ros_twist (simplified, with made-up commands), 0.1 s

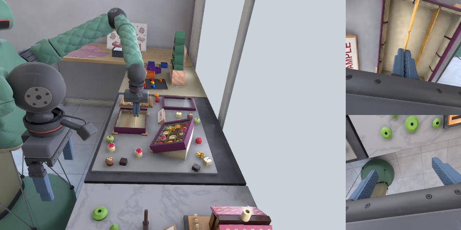R 544 -563 1052, 0 0 -100, 0 -100 0, 110. L 670 -4 885, 0 -4 -100, -100 0 0, 2. Base. Camera 745 -923 1428, 10 86 -50, 99 -6 9

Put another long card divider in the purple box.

right_twist: {linear: {x: 0.001, y: -0.005, z: -0.003}, angular: {x: 0.00, y: 0.00, z: 0.00}}
right_gripper: {position: 0.110}
left_twist: {linear: {x: 0.004, y: -0.009, z: -0.033}, angular: {x: 0.11, y: 0.01, z: 0.00}}
left_gripper: {position: 0.000}
cmd_vel: {linear: {x: 0.000, y: 0.000}, angular: {z: 0.00}}
